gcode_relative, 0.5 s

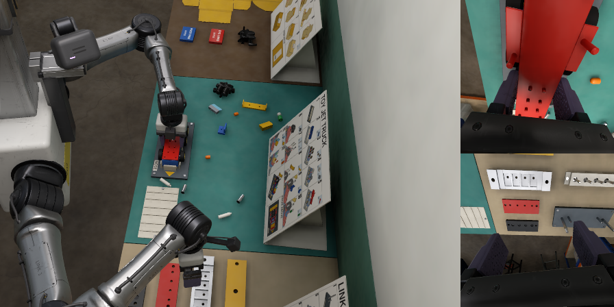R 391 -429 1075, 0 0 -100, 0 -100 0, 94. L 398 129 867, 0 0 -100, 98 -22 0, 51. Base. Camera 334 -1005 2194, 14 62 -78, 99 -16 5

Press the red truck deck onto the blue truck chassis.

T2 G91 G1 X-0.2 Y-0.5 Z-8.9 A0.0 B0.0 C0.0 S40.0
